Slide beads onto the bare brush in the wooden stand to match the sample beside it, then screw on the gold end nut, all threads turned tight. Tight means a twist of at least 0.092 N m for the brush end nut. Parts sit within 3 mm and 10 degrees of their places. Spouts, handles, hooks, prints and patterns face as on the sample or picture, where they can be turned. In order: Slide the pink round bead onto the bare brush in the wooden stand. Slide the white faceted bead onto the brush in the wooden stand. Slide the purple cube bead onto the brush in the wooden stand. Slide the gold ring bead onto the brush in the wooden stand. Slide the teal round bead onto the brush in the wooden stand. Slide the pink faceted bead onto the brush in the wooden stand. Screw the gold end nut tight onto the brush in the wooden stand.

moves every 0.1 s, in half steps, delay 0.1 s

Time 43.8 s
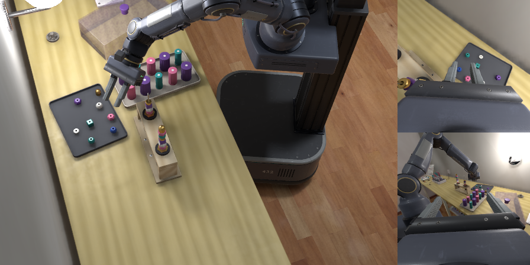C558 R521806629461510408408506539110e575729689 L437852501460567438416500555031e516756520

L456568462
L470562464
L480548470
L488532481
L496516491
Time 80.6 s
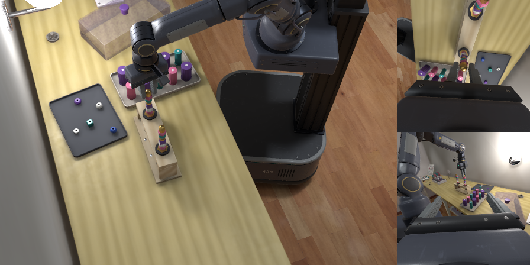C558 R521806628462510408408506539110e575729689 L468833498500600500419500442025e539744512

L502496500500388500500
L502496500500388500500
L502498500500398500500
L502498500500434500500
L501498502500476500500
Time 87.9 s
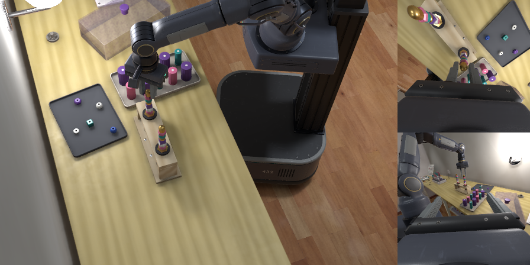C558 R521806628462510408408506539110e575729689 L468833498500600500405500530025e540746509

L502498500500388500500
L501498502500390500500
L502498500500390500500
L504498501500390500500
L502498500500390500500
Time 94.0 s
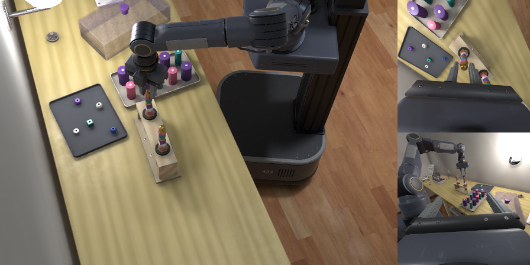C558 R521806628462510408408506539110e575729689 L468833498500600500593500464025e545759495

L503498503500392500500
L502496500500390500500
L502498500500392500500
L502498500500388502500
L501498502500390502500
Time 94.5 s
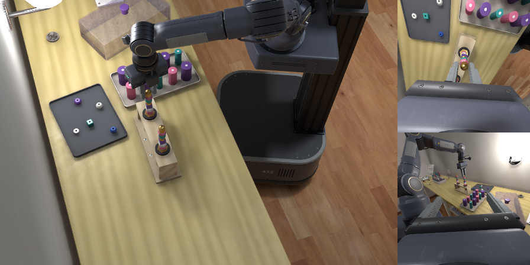C558 R521806628462510408408506539110e575729689 L468833498500600500580500560025e543754499

L501498502500390500500
L504498501500388500500
L504498501500388500500e497490512
L502496500500390500500
L502498500500390500500
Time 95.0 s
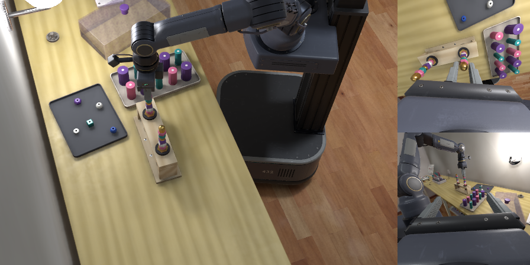C558 R521806628462510408408506539110e575729689 L468833498500600500489500599025e542750504

L501498502500390500500
L502498500500392500500
L502498500500390500500
L502498500500392500500
L504498501500398500500
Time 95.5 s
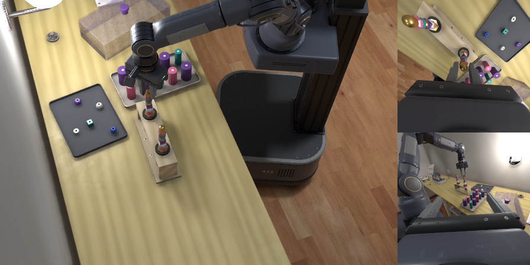C558 R521806628462510408408506539110e575729689 L468833498500600501410500543025e541747508

L504498501500436500500
L502498500498478500500
hold
L502498500500500500486
hold
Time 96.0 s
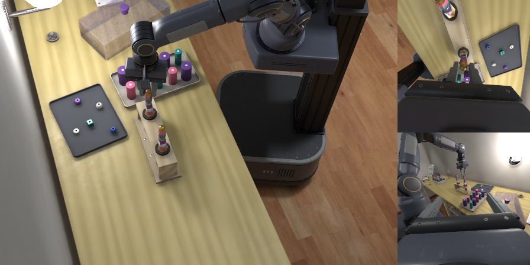C558 R521806628462510408408506539110e575729689 L468833498500600500400500505025e540746510

hold
hold
hold
hold
L501498502500544500500
L501498502500588500500
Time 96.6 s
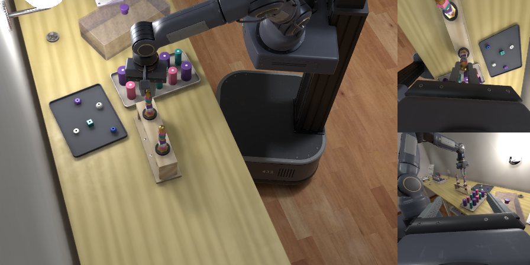C558 R521806628462510408408506539110e575729689 L468833498500600500400500508017e540746510

L501498502500604500500
L504498501502606500500
L504498501502606500500
L504498501500602500500
L502498500500606500500
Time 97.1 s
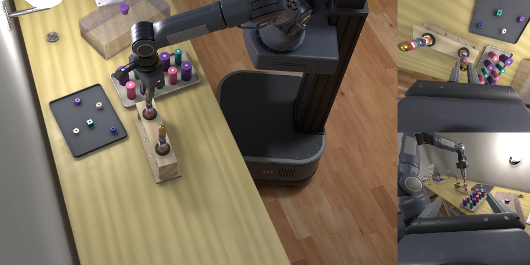C558 R521806628462510408408506539110e575729689 L468833498500600500450500586017e541748506

L502498500500606500500
L502498500500606500500e505518479
L502498500500604500500
L502498500500606500500
L502498500498606500500
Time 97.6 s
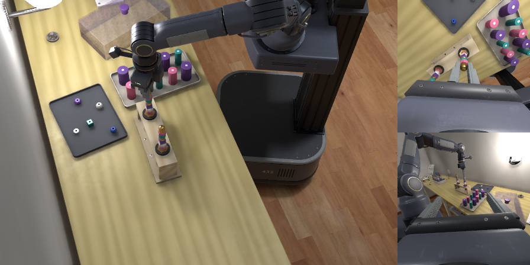C558 R521806628462510408408506539110e575729689 L468833498500600501544499590017e543751502

L504498501498604500500
L502498500500604500500
L502498500500606500500
L502498500500608500500
L502498500500608500500
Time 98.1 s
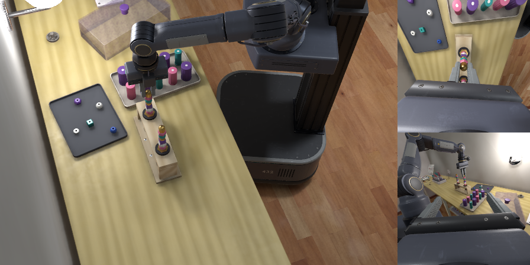C558 R521806628462510408408506539110e575729689 L468833498500600500599500516017e544755498

L501498502500608500500
L501498502500608500500
L501498502500606500500
L502498500500606500500
L502498500500600500500
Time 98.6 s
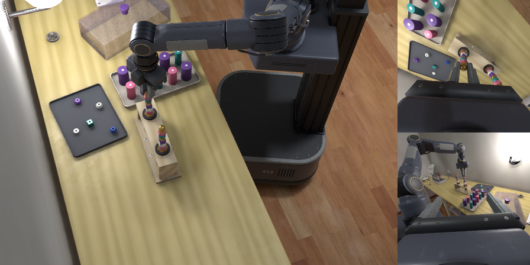C558 R521806628462510408408506539110e575729689 L468833498500600500569500427017e545760493

L503500503500566500500
L503500503500526500500
hold
hold
L502500500500502500513
hold
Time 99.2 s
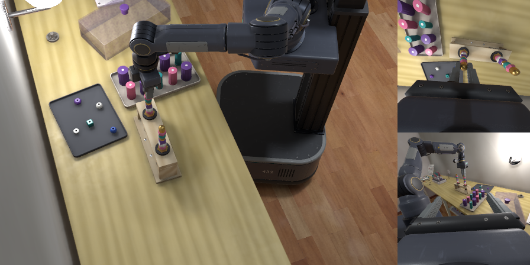C558 R521806628462510408408506539110e575729689 L468833498500600499536499407016e545763491

hold
hold
L501496502
L501486502
L503476503
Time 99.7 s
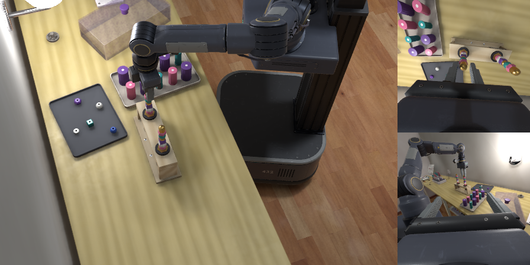C558 R521806628462510408408506539110e575729689 L468833498500600500536499407029e545763491

L505460503
L511444507500500500520
L524436518
L536438531
L542446537
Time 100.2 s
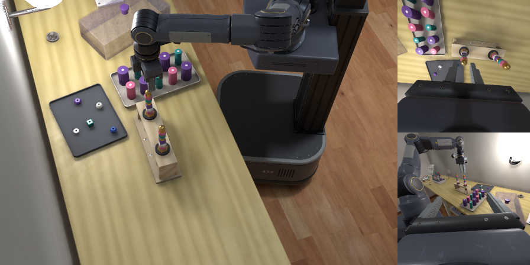C558 R521806628462510408408506539110e575729689 L470822500500600500535500406035e548757494

L542456539
L532472528
L520482517
L510492509
hold
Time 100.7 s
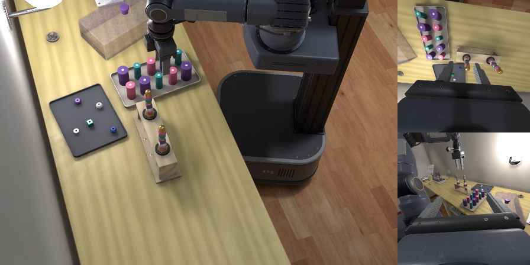C558 R521806629462510408408506539110e575729689 L479812508500600499535499406049e556748500

hold
hold
hold
hold
hold
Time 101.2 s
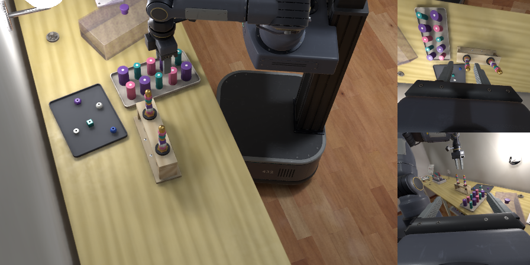C558 R521806628462510408408506539110e575729689 L479812508500600500535500407049e557748500

hold
hold
hold
hold
hold
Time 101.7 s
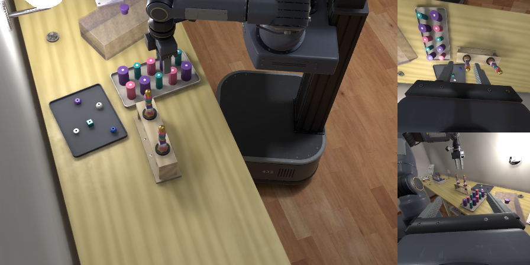C558 R521806628462510408408506539110e575729689 L479812508500600500535500407049e557748500

done
